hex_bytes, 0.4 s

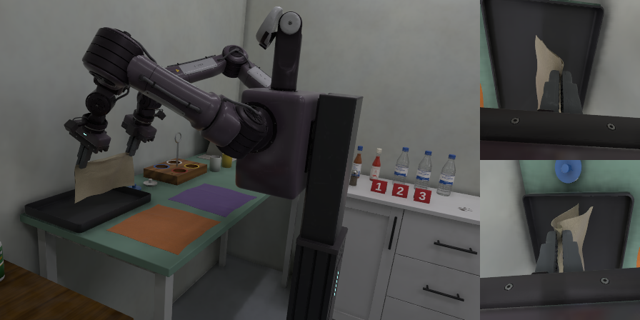R -359 313 1212, -35 92 17, 84 38 -39, 6. L -447 312 1021, -35 92 16, -84 -38 39, 2. Base. Camera 489, 2 25 97, 100 -8 0

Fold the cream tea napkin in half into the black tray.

7105939868D27FA807FFF8F2A7198871B7F67FEFFF800800800
